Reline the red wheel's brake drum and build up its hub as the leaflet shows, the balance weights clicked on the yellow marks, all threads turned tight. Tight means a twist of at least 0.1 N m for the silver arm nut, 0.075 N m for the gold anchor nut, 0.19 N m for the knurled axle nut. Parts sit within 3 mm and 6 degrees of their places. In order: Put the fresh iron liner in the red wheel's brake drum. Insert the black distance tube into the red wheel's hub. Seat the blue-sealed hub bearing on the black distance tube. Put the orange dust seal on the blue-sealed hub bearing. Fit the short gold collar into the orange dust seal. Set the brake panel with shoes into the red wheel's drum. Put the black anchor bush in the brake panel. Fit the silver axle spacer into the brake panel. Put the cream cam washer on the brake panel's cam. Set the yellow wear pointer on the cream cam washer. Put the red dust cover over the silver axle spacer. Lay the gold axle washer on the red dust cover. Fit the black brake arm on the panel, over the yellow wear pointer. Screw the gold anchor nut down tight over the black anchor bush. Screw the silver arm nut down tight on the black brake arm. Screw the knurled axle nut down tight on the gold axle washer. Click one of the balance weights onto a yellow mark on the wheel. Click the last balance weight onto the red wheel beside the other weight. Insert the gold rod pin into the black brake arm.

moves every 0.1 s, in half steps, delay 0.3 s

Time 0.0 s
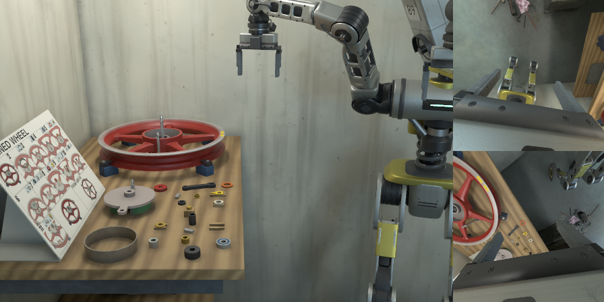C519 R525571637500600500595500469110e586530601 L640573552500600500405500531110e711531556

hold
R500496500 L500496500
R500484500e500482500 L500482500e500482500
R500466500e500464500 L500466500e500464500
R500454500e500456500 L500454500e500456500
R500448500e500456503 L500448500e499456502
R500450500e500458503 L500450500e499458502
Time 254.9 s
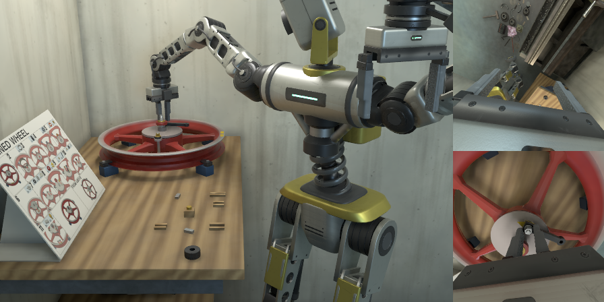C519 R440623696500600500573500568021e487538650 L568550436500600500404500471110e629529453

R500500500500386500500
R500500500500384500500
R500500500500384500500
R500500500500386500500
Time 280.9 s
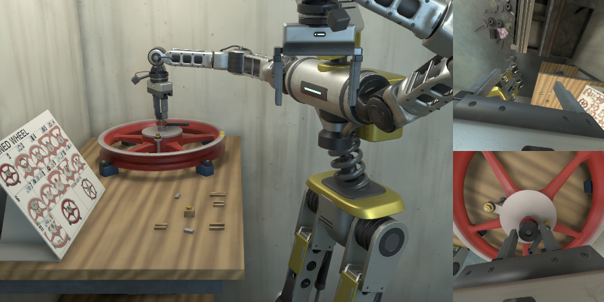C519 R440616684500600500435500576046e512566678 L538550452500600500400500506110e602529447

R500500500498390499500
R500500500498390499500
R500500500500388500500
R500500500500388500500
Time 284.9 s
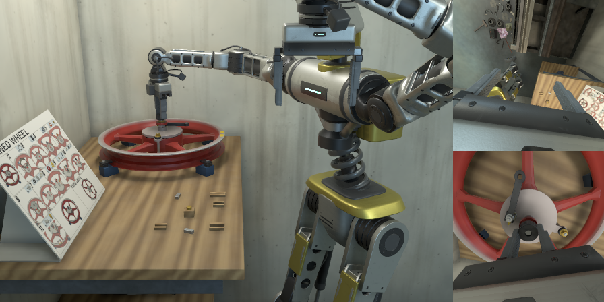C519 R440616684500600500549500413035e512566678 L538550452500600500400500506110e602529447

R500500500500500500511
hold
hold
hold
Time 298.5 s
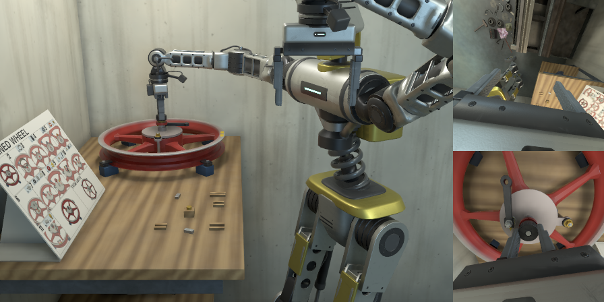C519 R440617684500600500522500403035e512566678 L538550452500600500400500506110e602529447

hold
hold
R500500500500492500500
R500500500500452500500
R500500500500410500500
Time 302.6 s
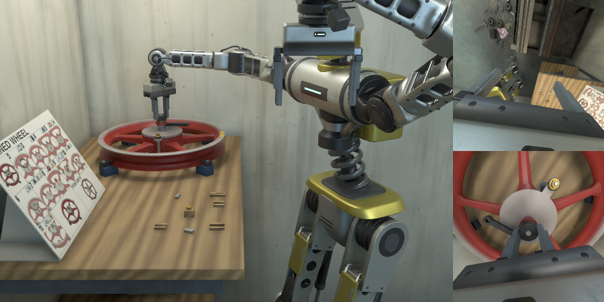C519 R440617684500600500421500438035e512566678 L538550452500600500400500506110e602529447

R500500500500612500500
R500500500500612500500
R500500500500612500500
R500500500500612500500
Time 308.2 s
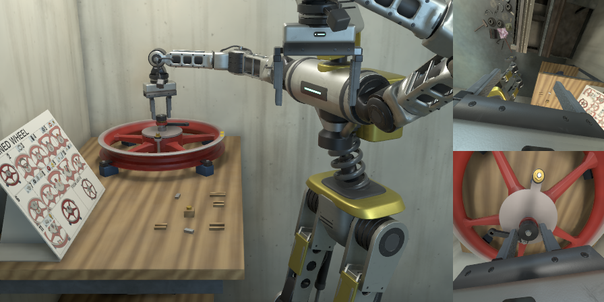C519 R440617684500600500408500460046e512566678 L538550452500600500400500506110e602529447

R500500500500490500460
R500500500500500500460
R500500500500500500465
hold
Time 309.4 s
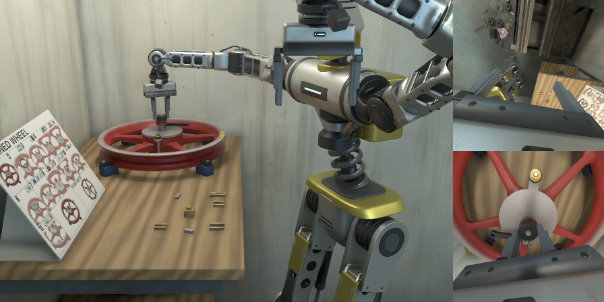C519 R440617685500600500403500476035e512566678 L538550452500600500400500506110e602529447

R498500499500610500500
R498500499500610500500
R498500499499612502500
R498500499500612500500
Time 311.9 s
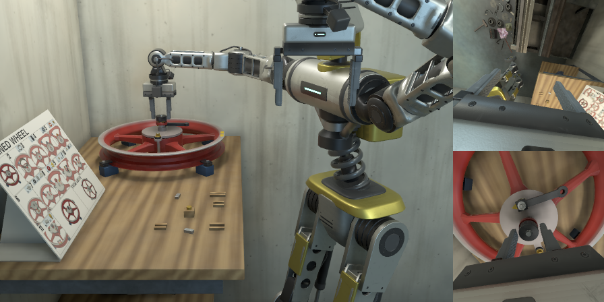C519 R440618684500600500599500487046e512566678 L538550452500600500400500506110e602529447

R501460496500496500500
R507448474500472500500
R513452448500444500500
R518476423500424500500
R523508406500414500484
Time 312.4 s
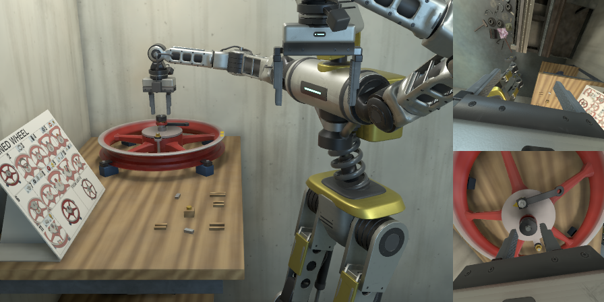C519 R440612683500600500600500491046e511567678 L538550452500600500400500506110e602529447

R525528400498410499500
R525534400498410499500
R524538402498410499500
R524538402498408499500
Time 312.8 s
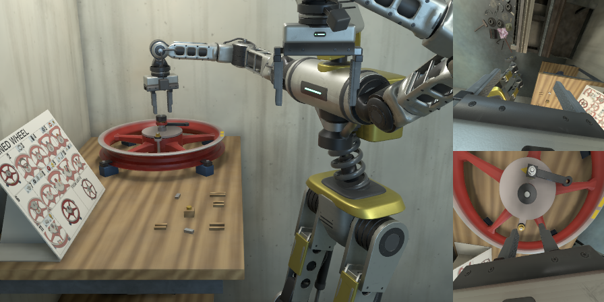C519 R444609666500600501588500548030e515560679 L538550452500600500400500506110e602529447

R524538402497410500500
R524538402499410502500
R522538403500410500500e467568477
R522538403500410500500
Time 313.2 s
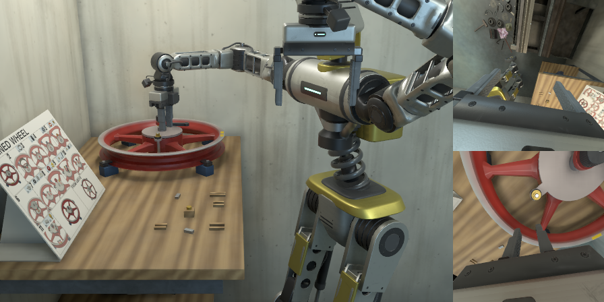C519 R450617644500600501536499593030e513563679 L538550452500600500400500506110e602529447

R522538403498410499500
R524540402498410499500
R522542403500410500500
R521546408500412500500
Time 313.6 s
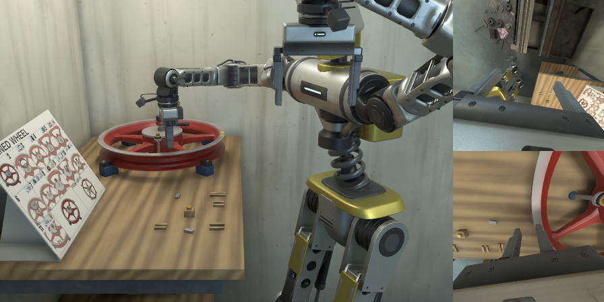C519 R454624625500600501477499597030e506577674 L538550452500600500400500506110e602529447

R521552418500414500500
R519556429499422502500
R511548454497442500500
R505534478498464499500
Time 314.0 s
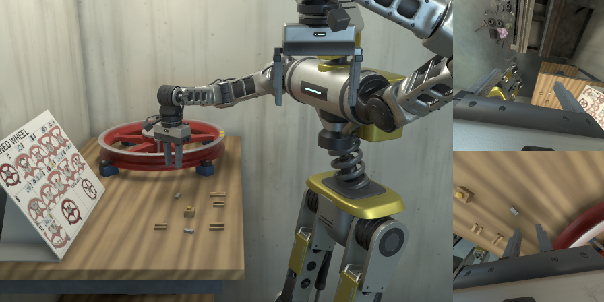C519 R459635602500600501416500554030e498591663 L538550452500600500400500506110e602529447

R502522494500482500500
R501512498
R500506500
hold
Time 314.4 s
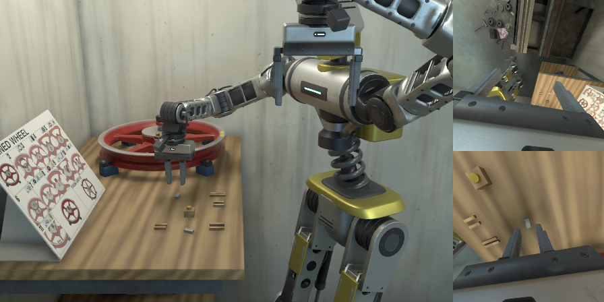C519 R462644593500600500402500517030e495598656 L538550452500600500400500506110e602529447

R500502500
hold
hold
hold
hold
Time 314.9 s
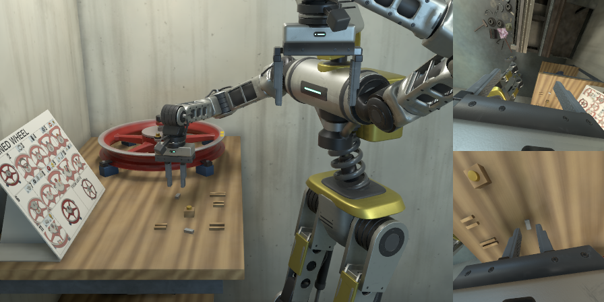C519 R462646593500600500401500516030e496598656 L538550452500600500400500506110e602529447

R502510501
R500522503
R502532504
R502536501
R502528501
R500518500
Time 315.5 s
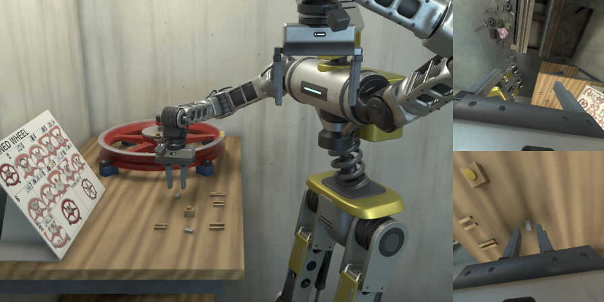C519 R462648593500600500401500517030e496599656 L538550452500600500400500506110e602529447

R500510500
hold
hold
R500498500500500500470
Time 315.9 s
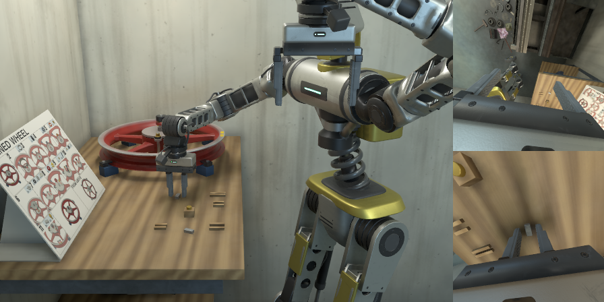C519 R462654593500600500401500517030e497600656 L538550452500600500400500506110e602529447

hold
hold
hold
hold
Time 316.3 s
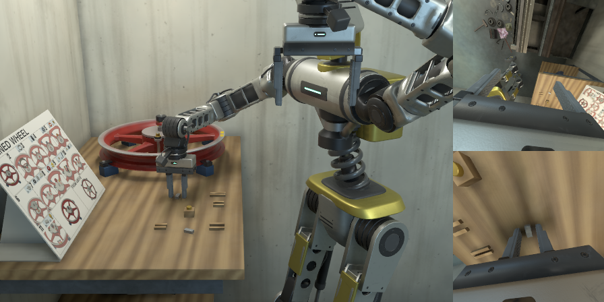C519 R462655593500600500401500517029e497601656 L538550452500600500400500506110e602529447

hold
R500482500
R500460503
R505436515
R511424530500498500500
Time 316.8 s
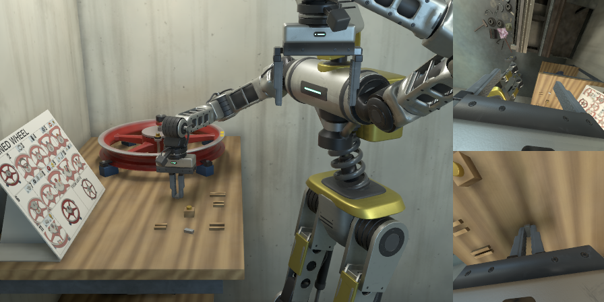C519 R462654593500600500401500517011e497601656 L538550452500600500400500506110e602529447

R518426552500496500500
R525438572500496497500
R529452583500496497500
R531462590501496498500
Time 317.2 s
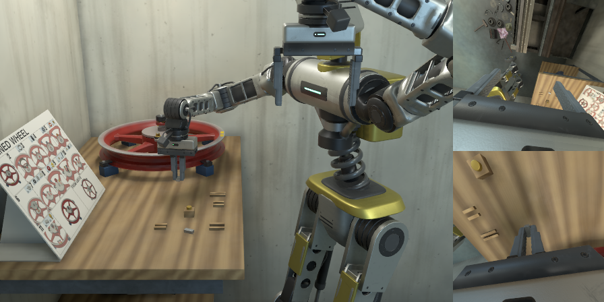C519 R464640598499600500401499516011e497595660 L538550452500600500400500506110e602529447

R531472593500496500500
R533478594500496500500
R534480595500496500500
R531480595500496500500
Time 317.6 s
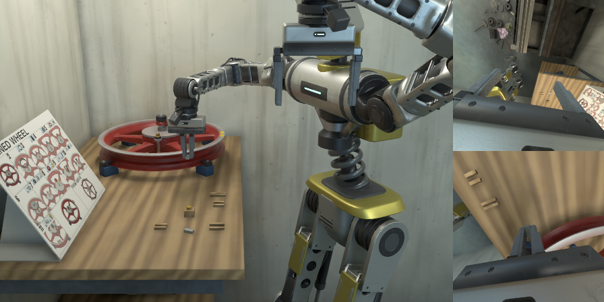C519 R470630617500600500401500512011e508575675 L538550452500600501400500506110e602529447

R530482597500496500500e583410495
R532482598501496498500e579438494
R533482597501496498500
R533482597500496500500
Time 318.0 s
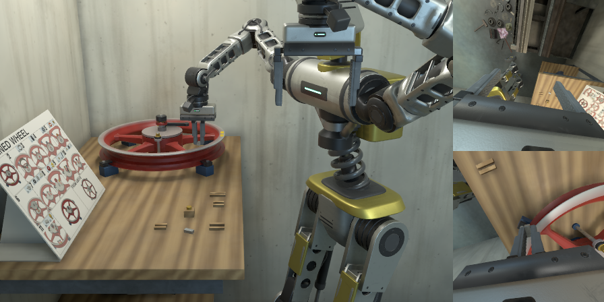C519 R477626635500600500400500510011e526542680 L538550452500600501400500506110e602529447

R533484597500496500500
R533486597501496498500
R533492597501496498500
R531500595501496498500
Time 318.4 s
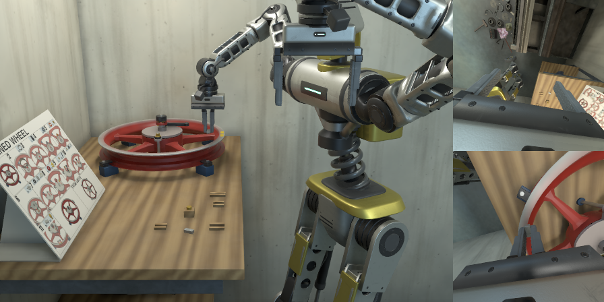C519 R484622656500600499400500507011e543531678 L538550452500600500400500506110e602529447

R529514586501494498500
R525528572
R515534547502498501500
R507530519502498501500
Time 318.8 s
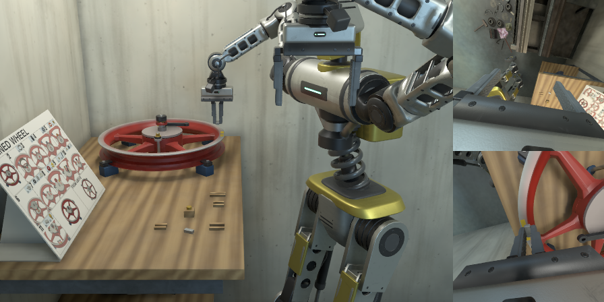C519 R492621680500600499400500504011e553529677 L538550452500600501400500506110e602529447

R502518504
R500510500
R500506500
R500504500
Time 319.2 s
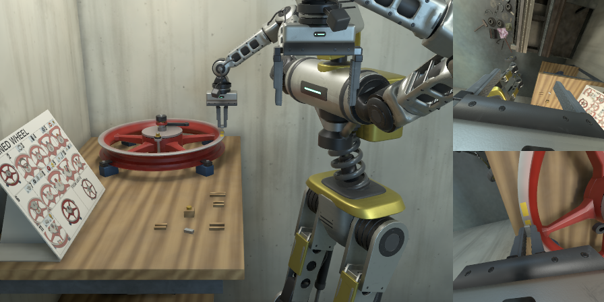C519 R495628688500600500400500501011e555532678 L538550452500600500400500506110e602529447

hold
hold
hold
hold
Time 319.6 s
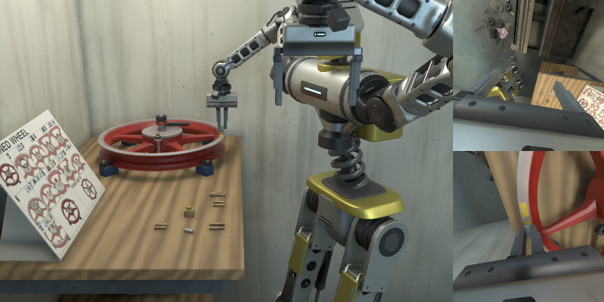C519 R495629689500600500400500501011e554533679 L538550452500600500400500506110e602529447

hold
R498506499
R498512499
R500514500
R500512500
R500510500
R500510500
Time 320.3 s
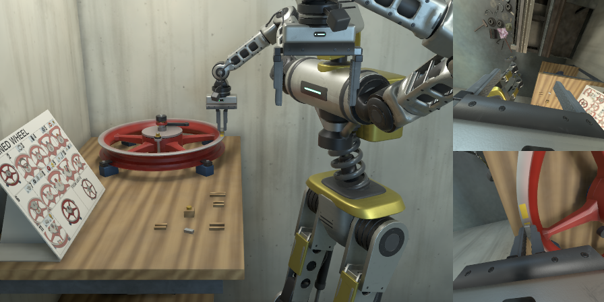C519 R495631688500600500400500501011e553533679 L538550452500600500400500506110e602529447

R500514500
R500518500
R500520500498500499500
hold
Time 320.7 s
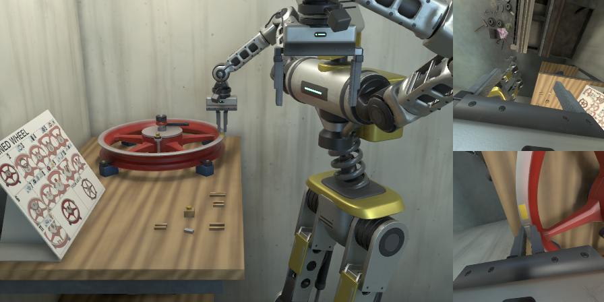C519 R495632688499600501400499502011e552533679 L538550452500600501400500506110e602529447

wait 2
R500512500
R500506500
R500500500
R500498500
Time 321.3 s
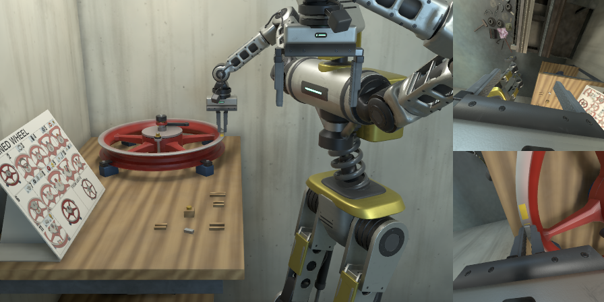C519 R495632688500600501400500502011e552534679 L539551452500600501400500506110e602529447

R500496500
hold
hold
R500498500
R500500500500500500510
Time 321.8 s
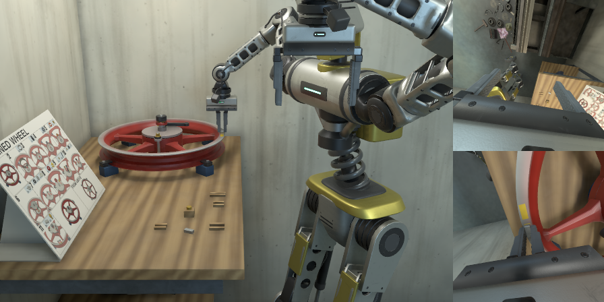C519 R495632688500600500400500502011e552533679 L538550452500600500400500506110e602529447

R500500500500500500509
hold
hold
hold
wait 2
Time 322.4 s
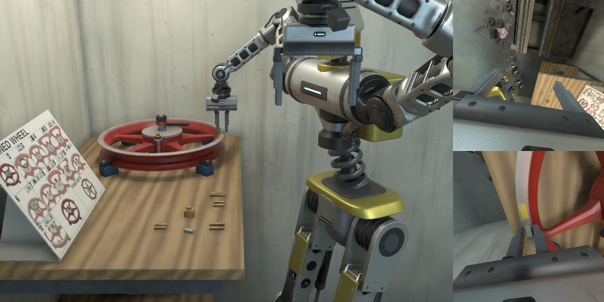C519 R495632689500600500400500502020e552533679 L538550452500600500400500506110e602529447

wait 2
R500482497500502500500
R498462490500508500510e516490493
R495458459500520500500
R490468423500532500500
R487484405498538499500
R486498396498540499500
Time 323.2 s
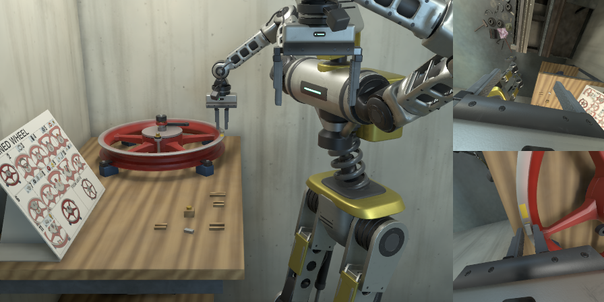C519 R495629688500600500400500503020e554532678 L538550452500600500400500506110e602529447

R486508393500540500500
R486512393499540502500
R485512395499540502500
R485514395500542500500
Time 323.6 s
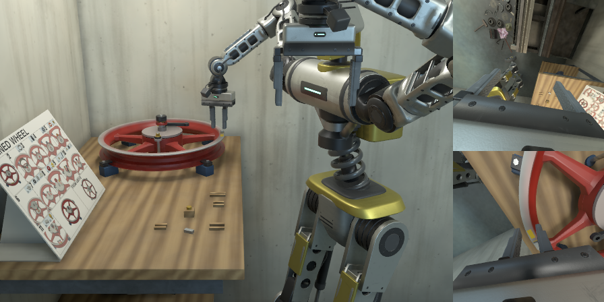C519 R492623668500600500405500531030e550526675 L538550452500600500400500506110e602529447

R486514393498542499500e428536510
R485514395497542500500e427556514
R486514396499540502500
R487514399500538500500
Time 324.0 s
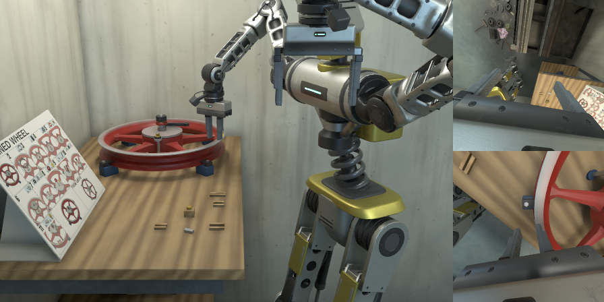C519 R489626645500600501418500558030e537527675 L538550452500600500400500506110e602529447

R488510419500532500500
R491508443499524502500
R492506454499520502500
R492506457500518500500
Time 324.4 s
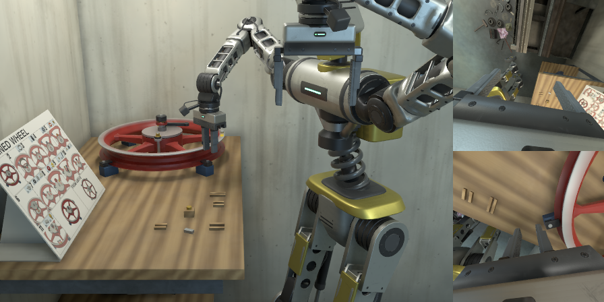C519 R486629624501600500436500577030e519544678 L538550452500600500400500506110e602529447

R492508448500522500500e469658460
R492510427500528500500e449628430
R489512409500532500500e434594411
R487512399500536500500e429562405
